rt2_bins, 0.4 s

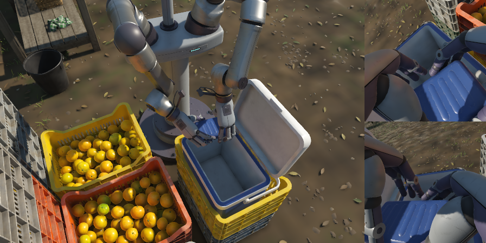R 497 11 652, -10 76 -64, 99 3 -11, 85, tips 17 1 138, 27 102 139, 5 104 138, -16 102 134. L 505 54 664, -30 -5 -95, -95 -3 30, 106, tips 17 12 136, 28 -115 137, 5 -116 138, -18 -116 134. Camera 1134 -257 1626, -58 15 -80, 29 96 -3

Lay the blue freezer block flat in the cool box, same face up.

0 128 128 128 128 128 128 84 128 128 128 128 128 128 128 128 128 128 128 128 125 126 114 128 129 128 0 128 128 128 128 128 128 128 128 128 128 128 128
